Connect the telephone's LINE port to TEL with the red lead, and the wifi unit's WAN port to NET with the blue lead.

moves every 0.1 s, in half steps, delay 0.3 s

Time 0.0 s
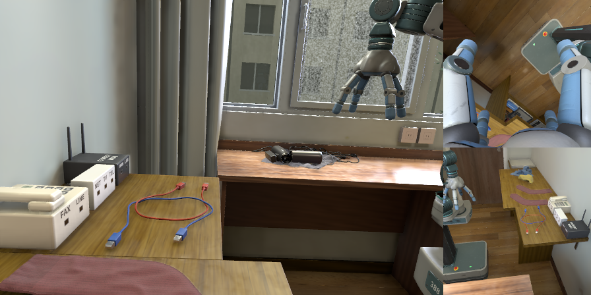C512 R604507443500600500504500400160t500407658i593500658m500593658r407500658e654472400

hold
B503500496
B511500485
B521499469
B530499455
B537498445
R501500502 B543497437
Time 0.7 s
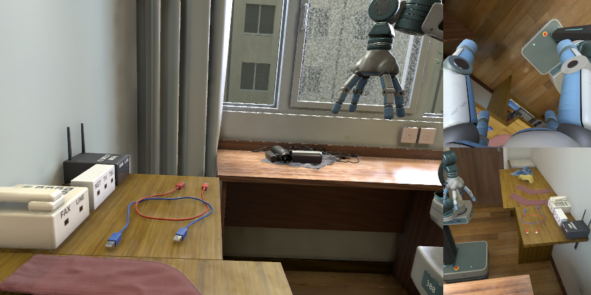C512 R603507445500600500501500400160t500407658i593500658m500593658r407500658e652472400

B547497432
B548497433
B547497434
B543497438
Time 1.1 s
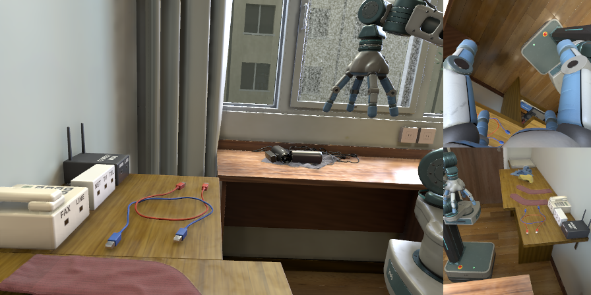C512 R602507453500600500483500401160t500407658i593500658m500593658r407500658e642472400

R500500500 B538498447
B530498458
B521499470
B511499485
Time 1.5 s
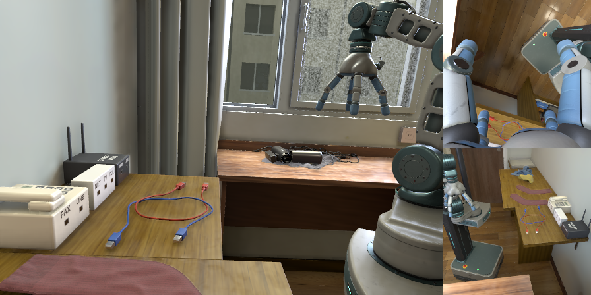C512 R600507463500600500463500407160t500407658i593500658m500593658r407500658e629472403

R499500498
R499500498
hold
hold
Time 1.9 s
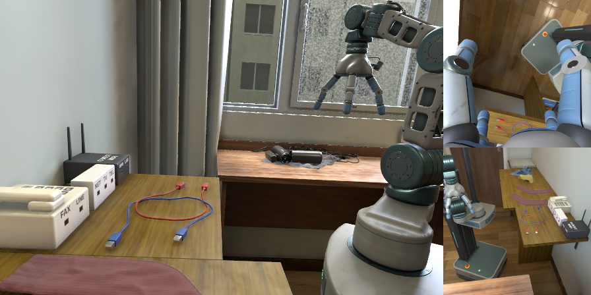C512 R600508467500600500456500410160t500407658i593500658m500593658r407500658e623472406

hold
R487502505500496500500t500512500i488500500m500488500r512500500 B500500500
R468504512503492501500
R439508522505488502500t500511499i489500499m500489499r511500499
R420512528507482501500t500510499i490500499m500490499r510500499
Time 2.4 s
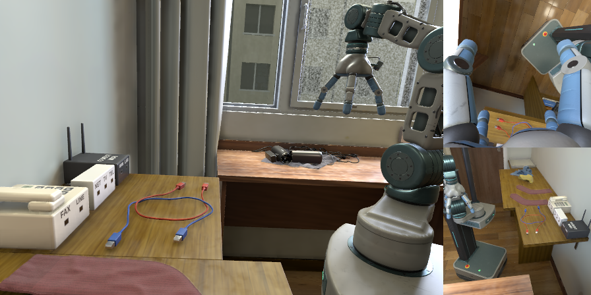C512 R600508467500600500456500410160t500407658i593500658m500593658r407500658e623472406

R406514531507478501500t500511500i489500500m500489500r511500500
R399514532508478503500t500512500i488500500m500488500r512500500
R398514528507478505500t500513500i488500500m500488500r512500500
R397516527507476505500t500512500i488500500m500488500r512500500
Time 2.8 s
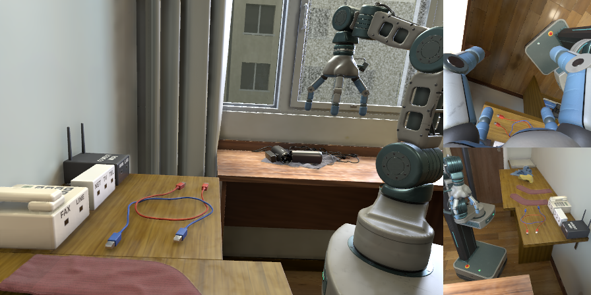C512 R588509471499600503465503406139t500422657i579500657m500579657r421500657e620471410

R395516523507476505500t500512500i488500500m500488500r512500500
R394516517505478506500t500512500i488500500m500488500r512500500
R394516508505478506500t500512500i488500500m500488500r512500500
R394518501505478506500t500512500i488500500m500488500r512500500
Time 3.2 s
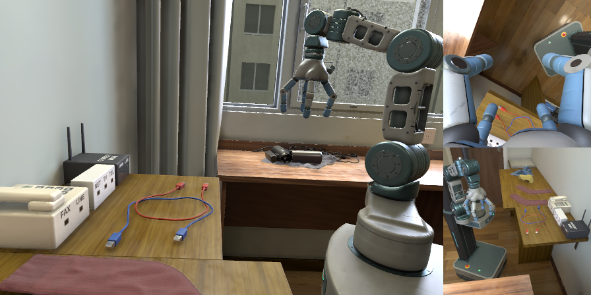C512 R566512478497600508481507402109t500438657i565500658m500565658r435500658e611471419

R393518493504480507500t500512500i488500500m500488500r512500500
R393518485502480508500t500512500i488500500m500488500r512500500e452508529
R395520480501478506500t500512500i488500500m500487500r513500500e451510523
R398522476499478507500t500512500i487500500m500487500r513500500e446508512
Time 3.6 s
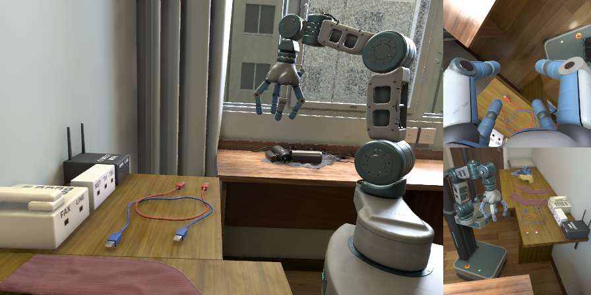C512 R543516480492599511497510401080t500452657i551500658m500551658r449500658e599472427

R396522468499480507500t500505500i487500500m500487500r513500500e443504512
R400520464497482508500t500505500i494500500m500494500r506500500e443504512
R405520459497480508500i495500500m500495500r505500500e442508510
R404522453497480508500t500507498i492500497m500492497r508500497
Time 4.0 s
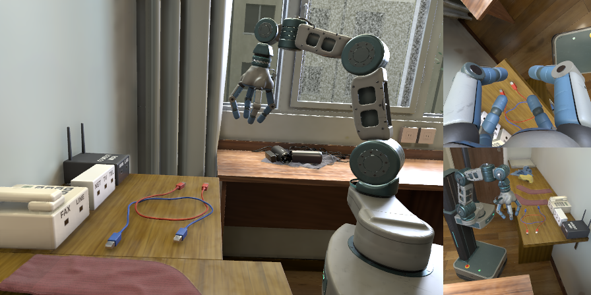C512 R521520476486599509513511401050t500467658i537500658m500537658r463500658e588474432

R405524448495482507500t500501500i498500500m500498500r502500500
R412524444495482507500
R415524440494482505500i502500501r498500501
R419524434492482506500
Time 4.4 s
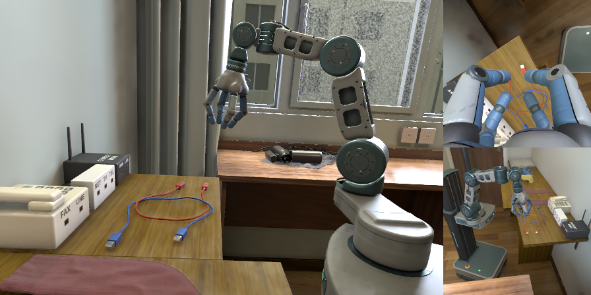C512 R499524467480598505526511404036t500473657i528500657m500528657r472500657e575475434

R419526431492482506500
R424526427491482505500
R428526422488482504500
R434530420488484504500
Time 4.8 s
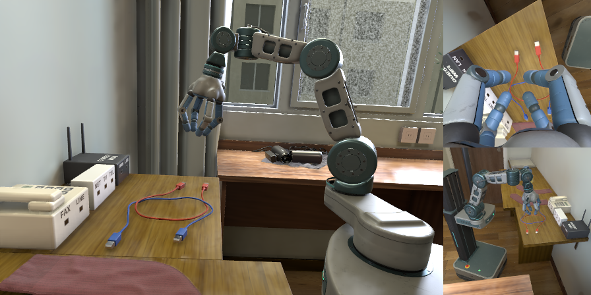C512 R480530454476597498538507408035t500473657i528500657m500527658r473500657e561477434

R439530417488484502500
R444528414486484503500
R447532410485484501500
R455534409484484499500
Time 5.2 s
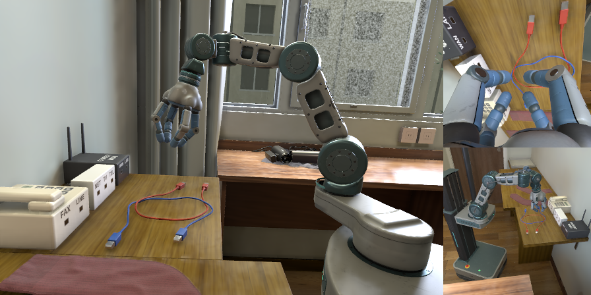C512 R465536437474596487550502413036t500473657i528500657m500527658r473500657e548480432

R461534408482484496500
R465536406479486495500
R474540406478486493500
R483540405478488491500
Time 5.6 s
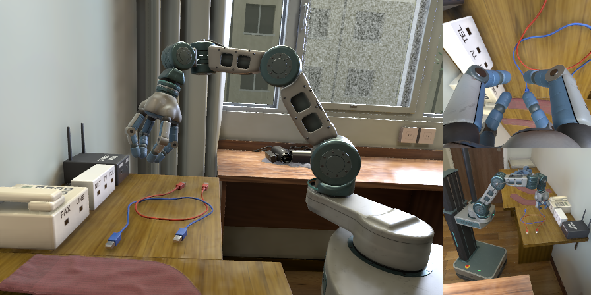C512 R454542418476594474560493420036t500473658i528500657m500527658r473500657e535484429

R491542408476488488500
R498544413475490486500
R502542425477492487500
R505538436481496490500
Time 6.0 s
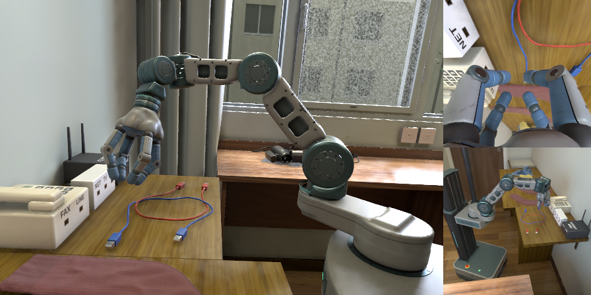C512 R448550397485589458567478429036t500473658i528500657m500527658r473500657e521489424

R503530453486498494500
R500520470492498497500
R500508487
R500502496498500501500
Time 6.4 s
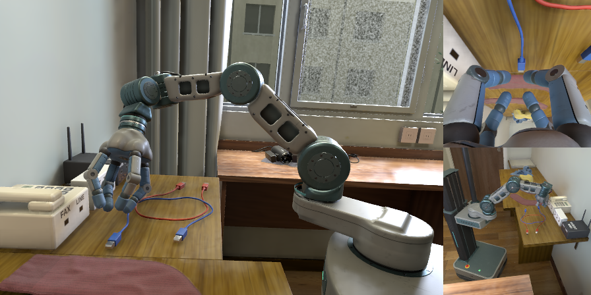C512 R448559380496582443568461438036t500473658i528500657m500527658r473500657e512495420

hold
hold
R500500500
hold
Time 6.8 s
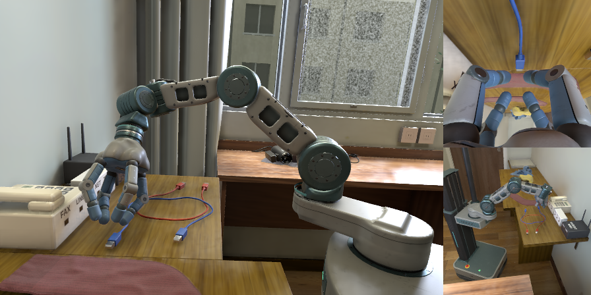C512 R448562375497580440568457440036t500473658i528500657m500527658r473500657e511497419

R501500502
R503508501493500499500
R504516503485500501500
R505520504480502501500
R506522503480502501500
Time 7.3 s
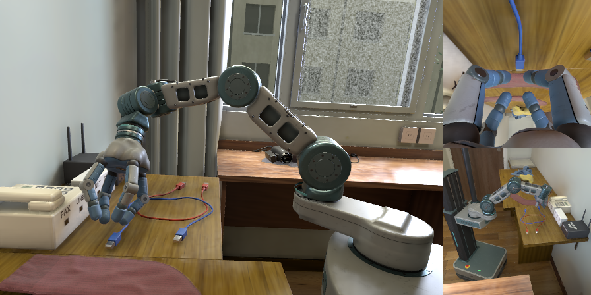C512 R448562376497580440568457440036t500473658i528500657m500527658r473500657e511497419

R504524500483500502500
R503524501487500500500
R501520502
R501516502
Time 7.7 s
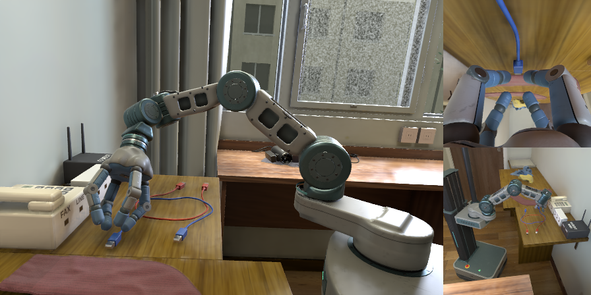C512 R449566376496572430567451445036t500473658i528500657m500527658r473500657e511500424

R500512500
R500508500t500506500i494500500m500494500r506500500
R500508500500500500500t500504499i496500499m500495498r504500498
Rt500508497i487500495m500485494r514500494
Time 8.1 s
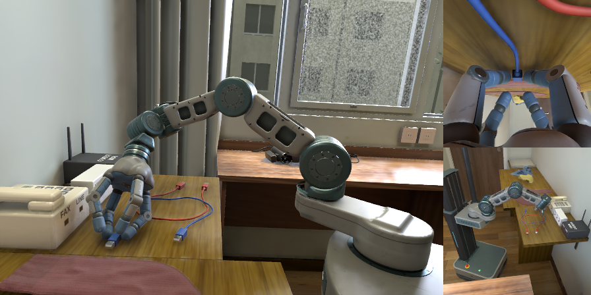C512 R450570376496567426568447448036t500473658i528500657m500527658r473500657e509503426

Rt500513493i480500490m500478489r521500489
R499504498t500514493i478500488m500478488r522500489
R500502500t500508496i486500493m500493497r507500497
Rt500503499i494500497m500504502r496500502
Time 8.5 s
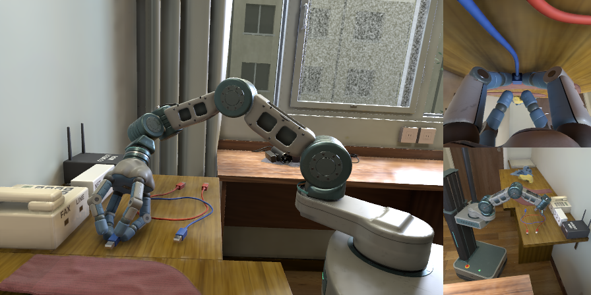C512 R450571376496567426568448448024t500478656i523500656m500521656r478500656e509503426

Rr496500502
Rt500505498i491500496m500501500r500500501
Rt500507497i487500494m500496498r504500498
Rt500509496i485500493m500494497r507500497
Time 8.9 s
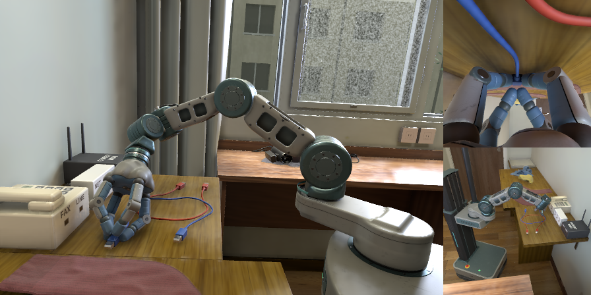C512 R450571376496567426568448448013t500479656i521500656m500511652r488500651e509504426

Rt500510495i483500491m500492495r508500495
Rt500512495i481500490m500491495r509500495
R500498500t500513494i480500489m500491494r510500494
R500486500t500511495i482500491m500493496r507500496
R500470504500504500500t500506497i489500495m500501500r499500500
R500458518500518500500t500503499i493500497m500504502r496500502
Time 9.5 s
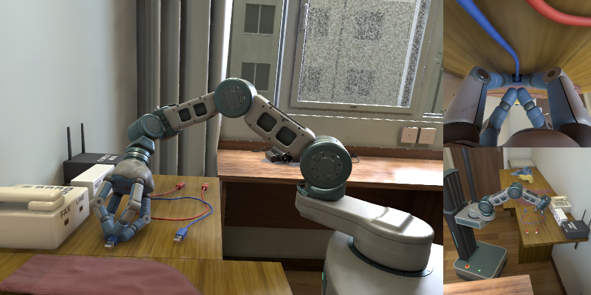C512 R450571376496567426568448448011t500479655i521500655m500510651r490500651e509504426

R500454531500534500500
R501466540498542501500
R498484544500546500500t500505498i491500496m500499500r501500500
R497494547500550500500i493500497m500501500r499500500
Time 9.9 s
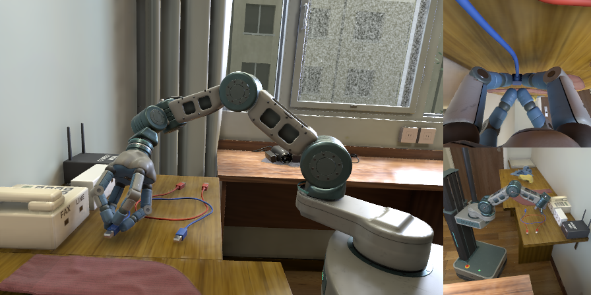C512 R449565378489567427563447442015t500478656i521500656m500512652r487500652e513500427

R499496546500550500500t500506497i490500496m500498499r502500499
R502496546500550500500t500508496i488499494m500496498r504500497
R499496546502550499500t500510496i485499493m500493497r507500497
R499496546502548499500t500511495i483499491m500492496r508500496
